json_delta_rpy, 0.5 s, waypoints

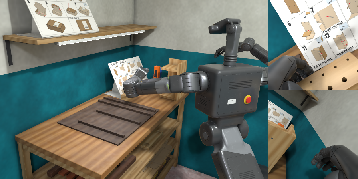R 435 -299 352, 41 12 -91, 87 24 42, 70, tips 15 4 124, 21 89 125, 4 89 125, -12 90 122, -28 92 108. L 633 301 77, 10 -14 -98, -81 -59 0, 54, tips 15 -12 124, 20 -81 125, 4 -81 125, -13 -80 121, -27 -81 109. Base. Camera -907 868 689, 88 -33 -34, -34 -94 3

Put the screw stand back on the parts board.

{"right": {"position": {"x": -0.5, "y": 0.7, "z": 0.2}, "rotation": {"roll": 0.0, "pitch": 0.1, "yaw": 0.0}, "thumb": {"thumb_x": 0.1, "thumb_y": 0.1, "thumb_z": 0.0}, "index": {"index_x": 0.2, "index_y": 0.3, "index_z": 0.0}, "middle": {"middle_x": 0.0, "middle_y": 0.2, "middle_z": 0.0}, "ring": {"ring_x": 0.1, "ring_y": 0.2, "ring_z": -0.1}, "little": {"little_x": 0.1, "little_y": 0.1, "little_z": 0.0}}, "left": {"position": {"x": -57.9, "y": 177.9, "z": 17.4}, "rotation": {"roll": -0.1, "pitch": 0.1, "yaw": 0.5}, "grip": 0.41, "thumb": {"thumb_x": 1.6, "thumb_y": -37.7, "thumb_z": -10.0}, "index": {"index_x": -0.3, "index_y": 21.8, "index_z": -4.0}, "middle": {"middle_x": 0.0, "middle_y": 11.7, "middle_z": -3.1}, "ring": {"ring_x": 0.4, "ring_y": 5.7, "ring_z": -0.8}, "little": {"little_x": 0.0, "little_y": 0.3, "little_z": 0.0}}}
